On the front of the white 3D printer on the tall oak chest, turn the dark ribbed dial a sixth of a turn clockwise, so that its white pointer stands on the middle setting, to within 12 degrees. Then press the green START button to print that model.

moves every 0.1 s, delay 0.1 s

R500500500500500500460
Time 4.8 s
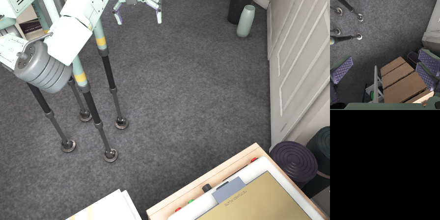C554 R484625432512599512599488500120e437603353

R503502493499504497460
R508505482498510493460
R514508470497515489460
R517510462496519486460
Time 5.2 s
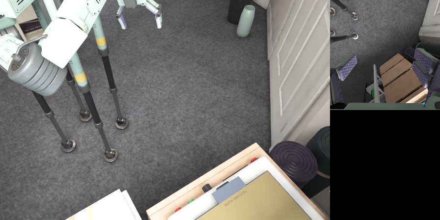C554 R488627425523597507597478487100e432602349

R518512459496521484460
R519512458496522483460e475503481
R519511458495521484463e479503485
R519512458495522484500e481502487
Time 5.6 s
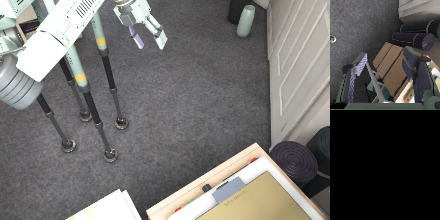C554 R495632410542590494583458464068e423603342

R518512457495522484500
R518512458495522484500
R518512457495522483500
R518512457495522483500
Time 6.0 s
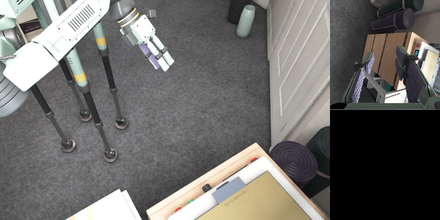C554 R503637392557577472556439444045e416603337

R517512458495522484500e500506498
R517512458495522484500
R517513458495522483500
R516513459495522483500
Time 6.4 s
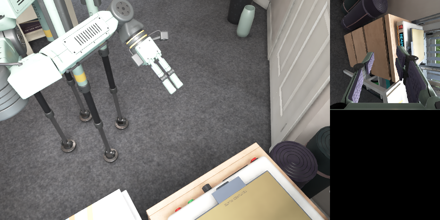C554 R511642374560560448520425436045e415605336

R516514459495522484500
R516515458495522484500e517505508
R516515458495522484500e519498512
R515514460495522484500e522495516
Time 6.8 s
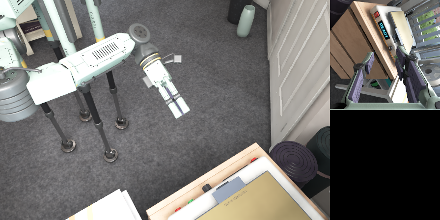C554 R518648356552543426481421441045e421609338

R514515461495522484500e525498518
R512515465496519485500e524502517
R509513472497515488500e521505515
R506511480498512492500e516502513
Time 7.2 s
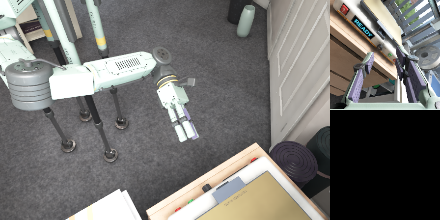C554 R523654340536528411449426456045e430608345

R504507488498508495500e511500510
hold
hold
hold
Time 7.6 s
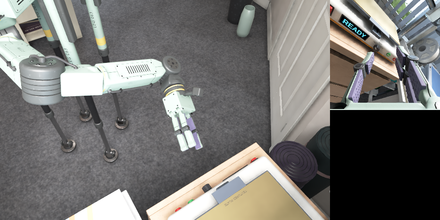C554 R525657336529524407440429463045e435609349

hold
R506513487500500500490
R511525474
R513530466
R513525466
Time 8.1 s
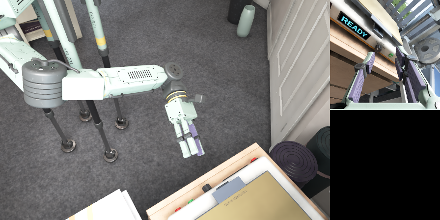C554 R527662330529524407440429463040e435612348

R511519468
R510515471
R507510478
R505506485
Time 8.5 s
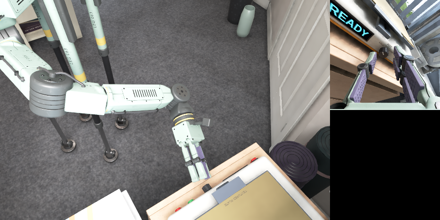C554 R532670317529524407440429463035e436619348

R502502492
hold
R500500500
hold
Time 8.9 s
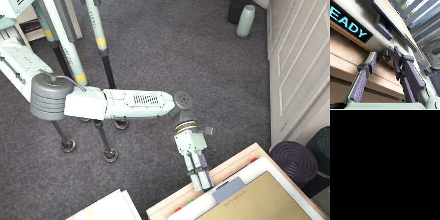C554 R534672313529524407440429463035e436621347

R500500500500500500479
hold
R500500500501500499500
hold
R500500500501500499500
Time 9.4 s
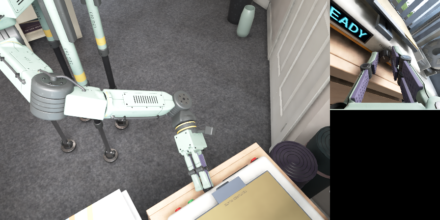C554 R534672313529524408440430462023e436621347

R500499500503500496500
R499499500505500491500
R499499500508500487500
R499499500509500485500
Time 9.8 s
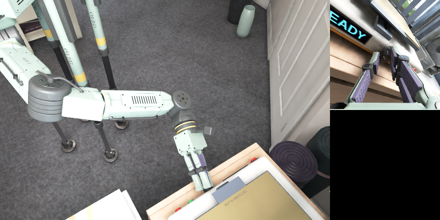C554 R534672313531526409435436459022e434621345

R499499500510500484500
R499499500510500483500e488493492
R499499500510500484500e490490494
R499499500510500484500
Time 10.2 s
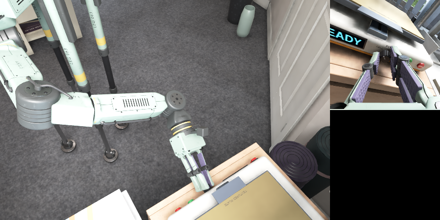C554 R533672313538531413423459451022e429621341

R499499500510500483500
R499500500510500484500e486505490
R499500500510500483500
R499500500510500483500
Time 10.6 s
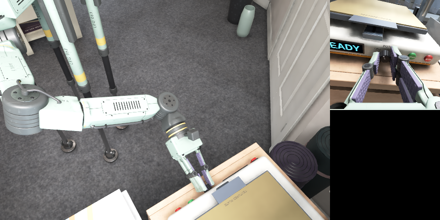C554 R533672312546534418416487447022e423621337

R499500500510500484500e489498494
R499500500510500485500
R500500500508500488500e491502495
R500500500506500490500
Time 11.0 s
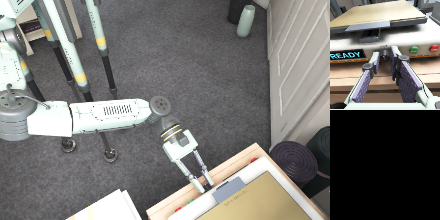C554 R532672312556534424417518447022e416623333

R500500500504501494500
hold
hold
R500500500500500501515
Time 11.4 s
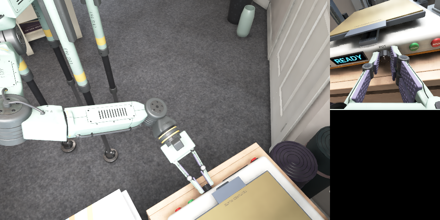C554 R532672312558533426419526448022e414624332

R500500500500500501512
R500500500
hold
R500500501
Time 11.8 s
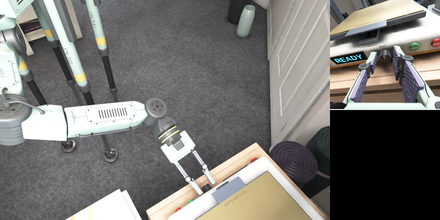C554 R532672312558533426419526448034e414624332

R497499506499501500500
R493498511498501501500
R487498511495500502500e501486502
R483499508492500504466e502477504
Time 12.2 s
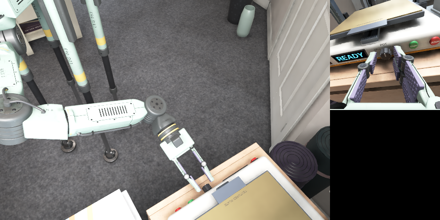C554 R531671315557533425418525448034e415624332

R480501500489501505500e501483503
R478503492487502506500e498489501
R480505483487502506500e498490501
R487504480489501505500e504486505
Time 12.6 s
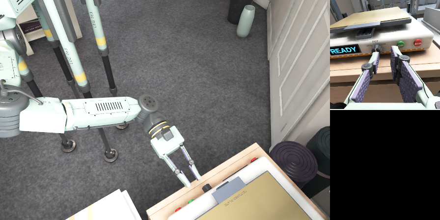C554 R523672315555524420416511446019e414616333

R495504480493501504500e506487506
R501502481496501502500e506492505
R503501488e503497502
hold
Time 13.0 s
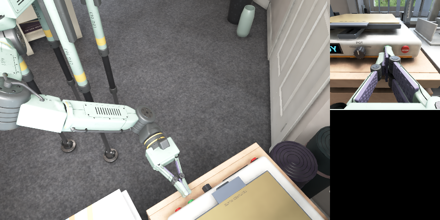C554 R520673307553517417415500447000e416612335

hold
hold
R502501497
R504500494
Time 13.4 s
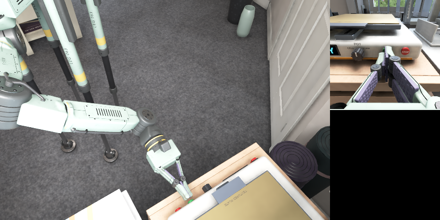C554 R520673306553517417415500447000e416612335

R504500493
R503500494
R502500496
hold
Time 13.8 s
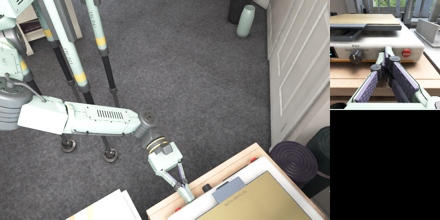C554 R521673304552517417415500447000e417612335

hold
R497499504
R492498513500500500540
R486495523502500501540e495487501
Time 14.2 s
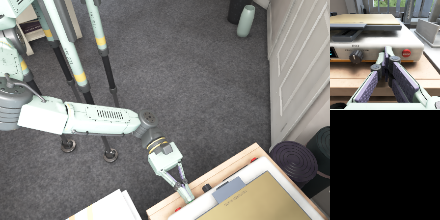C554 R521673304552517417415500447000e417612335

R481492531504500502540e493481502
R478489537506500504540
R477487539507500505540
R478485536508500505540
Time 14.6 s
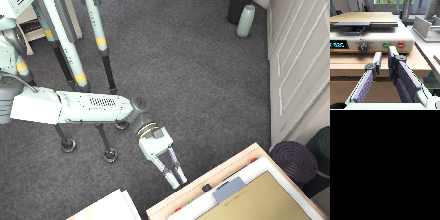C554 R513670316552523418416500446019e413606335

R480484533508500505533e487485500
R484486526506500504500e487495496
R489489518504501503500e492499497
R494494510503501502500
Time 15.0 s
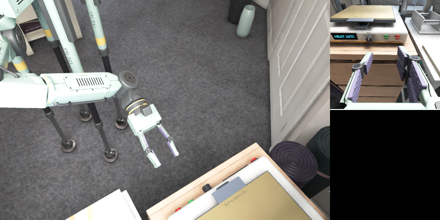C554 R505664330550535421416500446054e407599334

hold
hold
hold
hold
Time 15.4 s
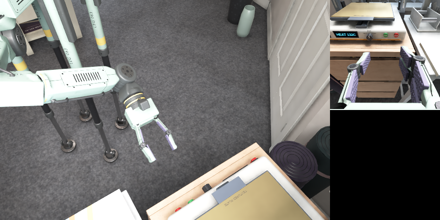C554 R503662332549538422415500447060e406599334

hold
hold
hold
hold
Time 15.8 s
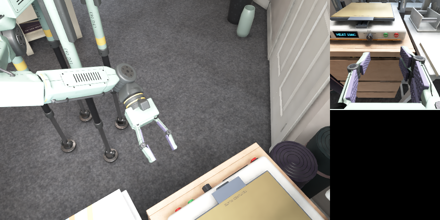C554 R503662332549538421415500447060e406599334

hold
hold
hold
hold
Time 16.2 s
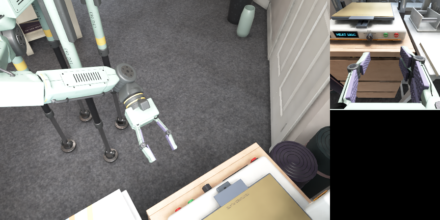C554 R503662332549538421415500447060e406599334

hold
hold
hold
hold
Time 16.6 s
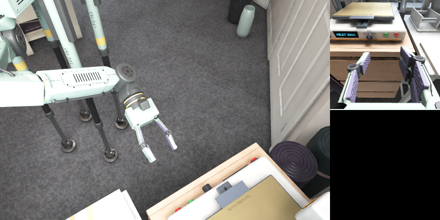C554 R503662332549538421415500447060e406599334

done
